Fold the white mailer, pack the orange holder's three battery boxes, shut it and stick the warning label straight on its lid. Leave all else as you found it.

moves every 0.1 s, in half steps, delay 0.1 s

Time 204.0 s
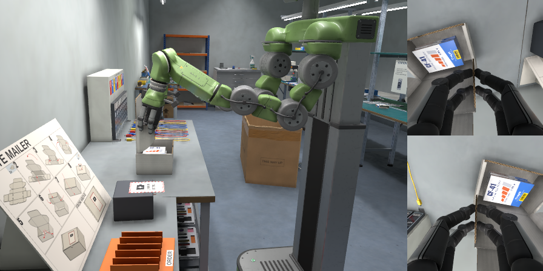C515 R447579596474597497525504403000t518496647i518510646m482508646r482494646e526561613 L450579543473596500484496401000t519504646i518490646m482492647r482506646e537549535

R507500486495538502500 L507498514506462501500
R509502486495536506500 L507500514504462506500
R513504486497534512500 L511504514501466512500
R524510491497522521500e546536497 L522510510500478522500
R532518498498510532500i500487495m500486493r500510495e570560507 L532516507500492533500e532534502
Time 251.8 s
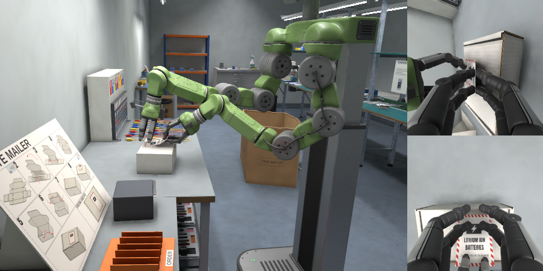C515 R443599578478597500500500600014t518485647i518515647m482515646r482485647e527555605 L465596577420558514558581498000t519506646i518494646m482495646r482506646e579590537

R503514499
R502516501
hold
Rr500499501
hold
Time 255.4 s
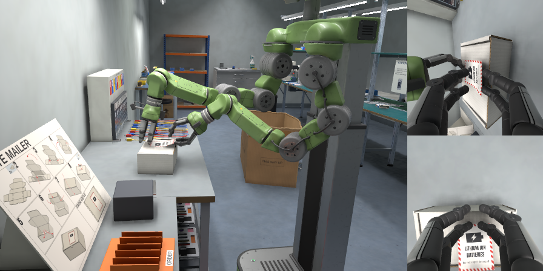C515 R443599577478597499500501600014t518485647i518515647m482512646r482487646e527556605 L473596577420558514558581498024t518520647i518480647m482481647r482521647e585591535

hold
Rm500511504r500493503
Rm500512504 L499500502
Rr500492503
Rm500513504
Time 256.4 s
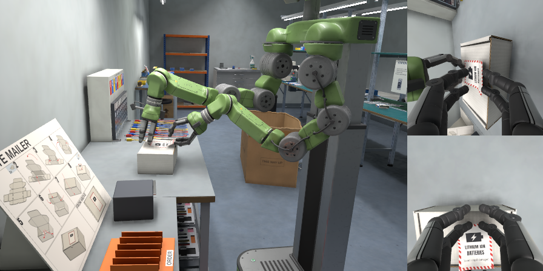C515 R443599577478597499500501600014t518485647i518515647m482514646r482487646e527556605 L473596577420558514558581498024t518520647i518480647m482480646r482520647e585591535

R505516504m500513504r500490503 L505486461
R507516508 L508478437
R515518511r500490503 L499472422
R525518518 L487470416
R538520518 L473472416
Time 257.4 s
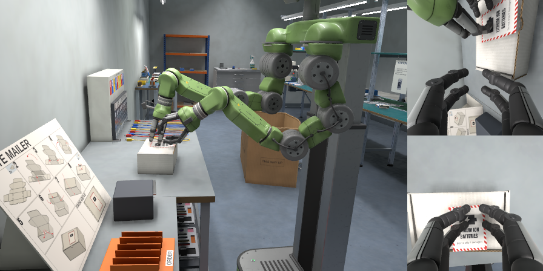C515 R454599580476597499500501600014t518485647i518515647m482521648r482479648e537561608 L465584542420558514558581497024t518520647i518480647m482480646r482520647e581588529

R529502499m500501501r500502500 L490490475
R493486492m500500501r500502500 L497496492
R451478486m500499500r500503499
R418482477m500496499
R415498475m500495498r500502499
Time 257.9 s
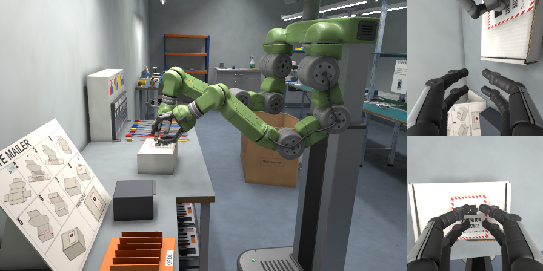C515 R454597578478598500500500600014t518485647i518515647m482520649r482483648e533558606 L462582536420558514558581498024t518520647i518480647m482480646r482520647e577586528

R432514479
R464522487r500501499
R491520496
R515518501m500499500
R532518502e528518507 Le498502499
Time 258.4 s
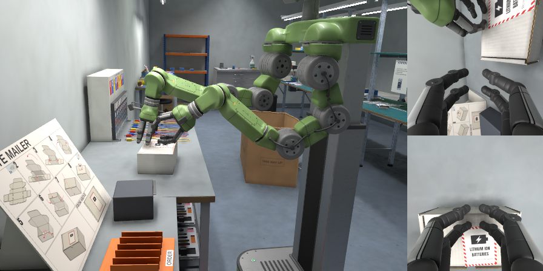C515 R442599574478597500500500600014t518485647i518515647m482515646r482485646e526556603 L462582536420558514558581498024t518520647i518480647m482480646r482520647e578586528

R547518500
R555518500r500499501
R563518499m500502502 L503498499
R564518500m500503502r500498502
R564516501
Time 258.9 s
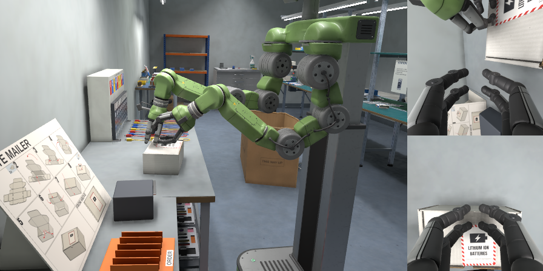C515 R451600574476597500499500600014t518485647i518515647m482513645r482487646e534559605 L461582535420558514558581498024t518520647i518480647m482480646r482520647e577586528

R560514500m500504502r500497502
R548500501
R530478501m500505502
R513462500r500497501
R504462500m500501500r500499500
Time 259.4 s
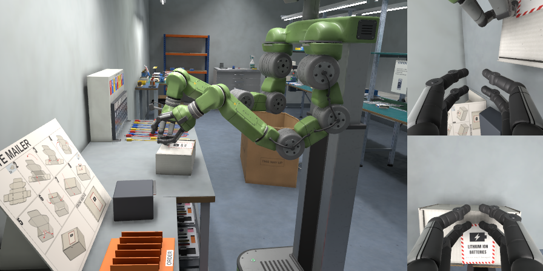C515 R462598575477597500500500600014t518485647i518515647m482516647r482485647e542561607 L462582535420558514558581498024t518520647i518480647m482480646r482520647e577587528

R504476502m500498499r500501499
hold
hold
hold
hold
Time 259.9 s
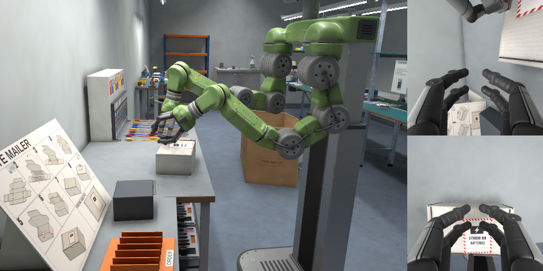C515 R463593575478597500500500600014t518485647i518515647m482515647r482485647e542558607 L462582535420558514558581498024t518520647i518480647m482480646r482520647e577586528

hold
hold
L504498502
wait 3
R516504499500500496500t500497500i500503500m500503500r500497500
R532512498500500487500
R549524499500500480500t500498500
R555530500500500478500e510506502
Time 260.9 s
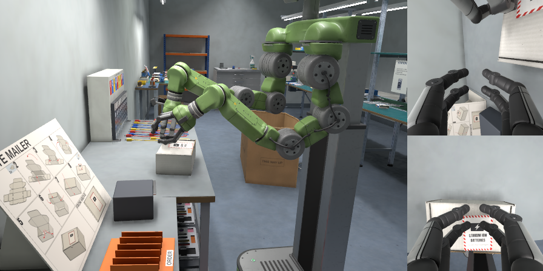C515 R466594574482598500500500600018t518482647i518517647m482517647r482483647e543558607 L462582535420558514558581498024t518520647i518480647m482480646r482520647e578586528

R540528499501500485500e506512501
R514520498501502494500e500510500
R503518499e496512498 Le497500501
R502518501
R501516503
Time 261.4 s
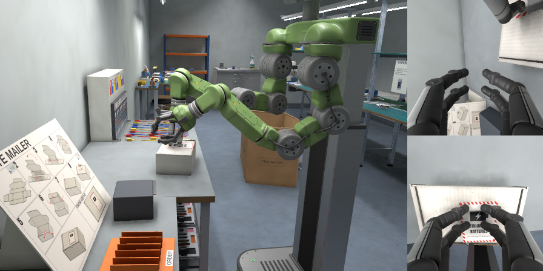C515 R474601574492600500501500600020t518482647i518518647m482518646r482482646e544560607 L462582535420558514558581498024t518520647i518480647m482480646r482520647e577587528

R501518503
hold
R501514503
R501502503
R505490503
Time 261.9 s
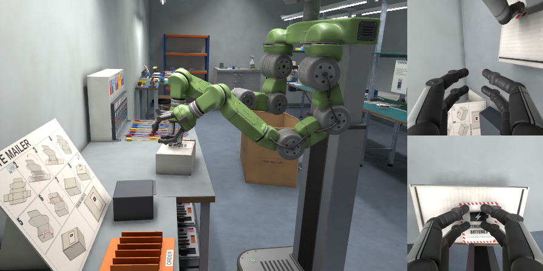C515 R473601574493600500501500600020t518482647i518518647m482518646r482482646e544560607 L462582535420558514558581498024t518520647i518480647m482480646r482520647e577587528

R523490502m500500501r500500501
R542494500
R535508501
R515518501
R502520501
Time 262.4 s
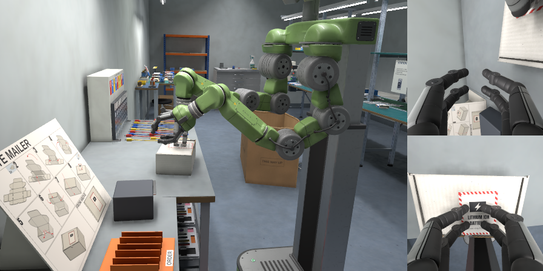C515 R479600574492600500501500600020t518482647i518518647m482518647r482482647e549561608 L462582535420558514558581498024t518520647i518480647m482480646r482520647e577587528

R500518500 L498502499
R502518501
R501516503
R501504503
R505492503
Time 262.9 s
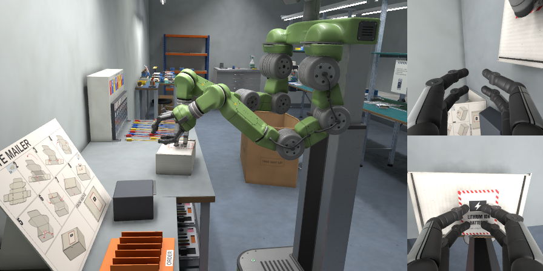C515 R479601574493600500501500600020t518482647i518518647m482518646r482482646e549561608 L462582535420558514558581498024t518520647i518480647m482480646r482520647e577587528

R521490501
R539494501
R533508500
R515520501
R502520501
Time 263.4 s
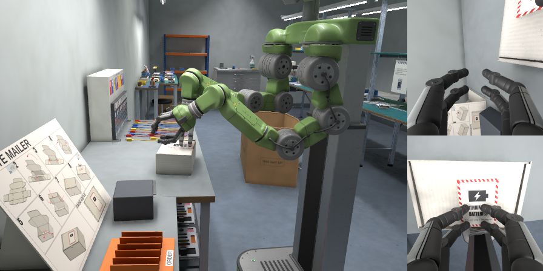C515 R485601574492600500501500600020t518482647i518518647m482518647r482482647e553562610 L462582535420558514558581498024t518520647i518480647m482480646r482520647e577587528

R500520500
hold
R500516500
R501504503
R500492504
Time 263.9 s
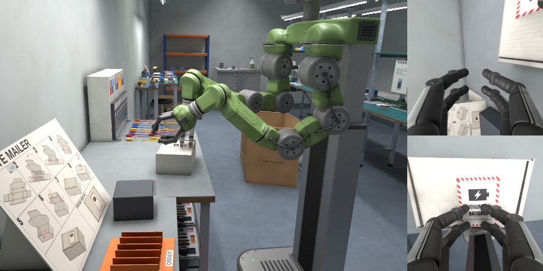C515 R485601574493600500501500600020t518482647i518518647m482519646r482482646e553562610 L462582535420558514558581498024t518520647i518480647m482480646r482520647e577587528

R500490518
R502494532
R503506526
R504518511
R501518503
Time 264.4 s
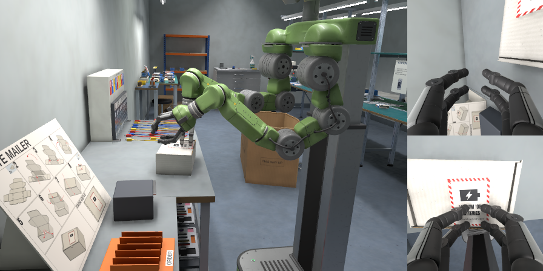C515 R485601578493600500501500600020t518482647i518518647m482518647r482482647e554563612 L462582535420558514558581498024t518520647i518480647m482480646r482520647e577587528

R500518500
R502518501r500501500
R501516503
R501504503m500500501
R499492502
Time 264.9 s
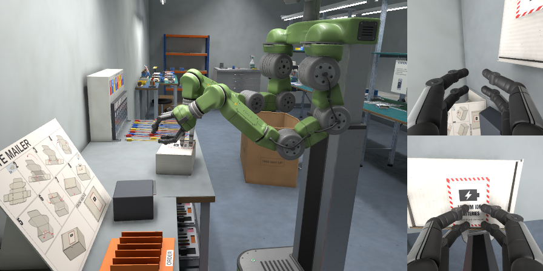C515 R485601578493600500501500600020t518482647i518518647m482518646r482482646e554563612 L462582535420558514558581498024t518520647i518480647m482480646r482520647e577587528

R491484500500500504500
R482478500499500506500
R466474502499502511500
R451468501500504513500
R445464500501504516500
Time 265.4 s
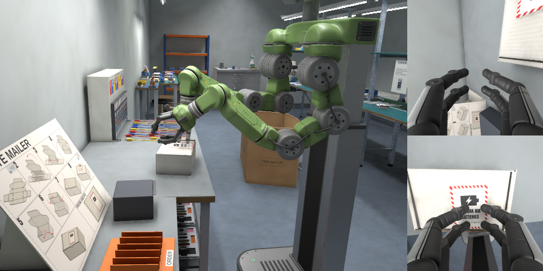C515 R480597579489599500501500600020t518482647i518518647m482518647r482482647e552561611 L462582535420558514558581498024t518520647i518480647m482480646r482520647e577587528

R446466501501504516500
R458474500500502513500
R473482501
R488490501500500504500
hold
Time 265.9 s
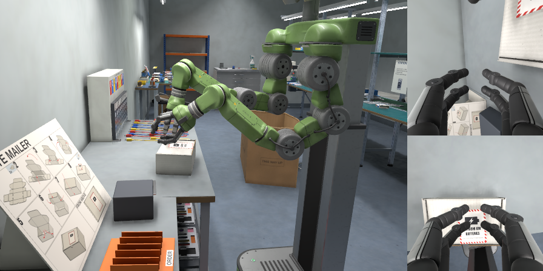C515 R467590578479598501504500600020t518482647i518518647m482518647r482482647e545559608 L462582535420558514558581498024t518520647i518480647m482480646r482520647e577587528

hold
hold
R501496516t500495500i500505500m500505500r500494500 L501496489t500505500i500494500m500494500r500505500
R502490534t500489500i500511500m500511500r500489500e498510513 L500492476t500511500i500489500m500489500r500511500e496496498
R502482561t500485500i500516500m500515500r500484500e500516522 L499486460t500516500i500484500m500484500r500516500e491492491
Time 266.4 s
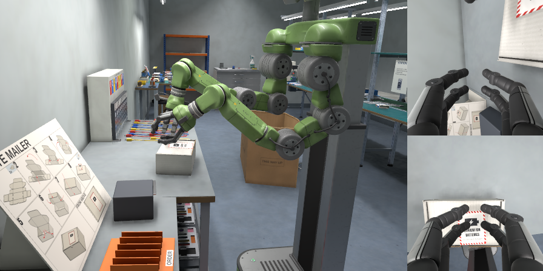C515 R467589580477597501504500600021t518481647i518519647m482519647r482482647e545559609 L462582534420558513558581498026t518521647i518479647m482479646r482521647e577587528

R502476580t500483500i500518500m500518500r500482500 L500484449t500517500i500482500m500482500r500518500e485492486
R502472594t500485500i500516500m500516500r500484500e501502536 L500484453t500513500i500486500m500486500r500514500e491494491
R501474596e499502535 L500488467t500507500e491492491
R500474598e501494536 L501496483e494496495
R499474590e500488533 Le496498498
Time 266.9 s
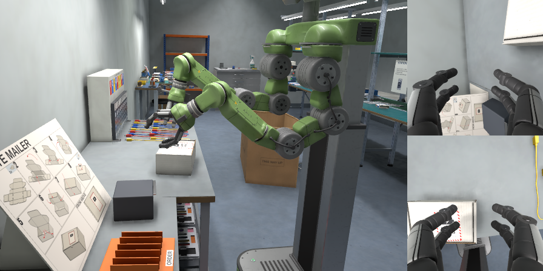C515 R467584600477597501504500600066t518459647i518541647m482541647r482459647e546561617 L461579523420558514558581498068t518542647i518458647m482458647r482542647e575585525

R501480569e497492525
R501486545e497496516
R502492523
hold
hold
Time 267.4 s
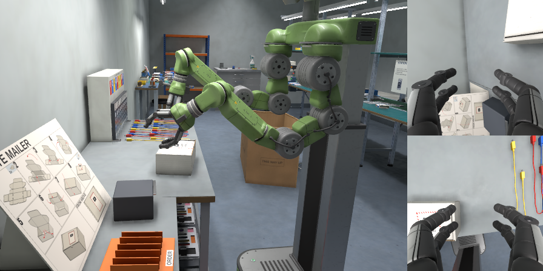C515 R466579616477597501504500600069t518457647i518543647m482543647r482457647e546559622 L461579523420558514558581498070t518543647i518457647m482457647r482543647e575585525

hold
hold
hold
hold
hold
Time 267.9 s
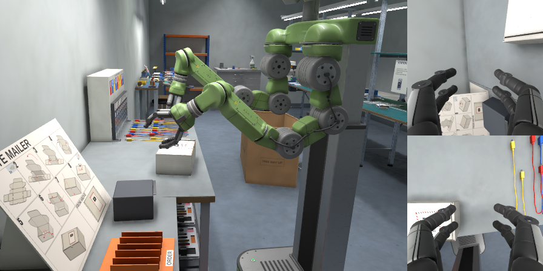C515 R467579616478597501504500600069t518457647i518543647m482543647r482457647e546559622 L461579523420558514558581498070t518543647i518457647m482457647r482543647e575585525

hold
hold
hold
hold
hold
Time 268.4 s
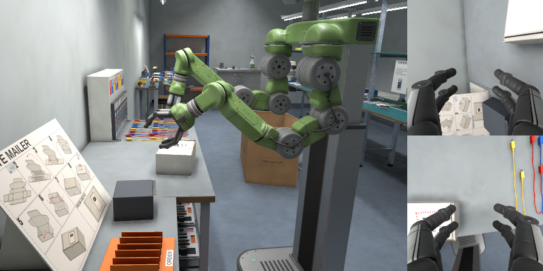C515 R467579616478597501504500600069t518457647i518543647m482543647r482457647e546559622 L461579523420558514558581498070t518543647i518457647m482457647r482543647e575585525

done
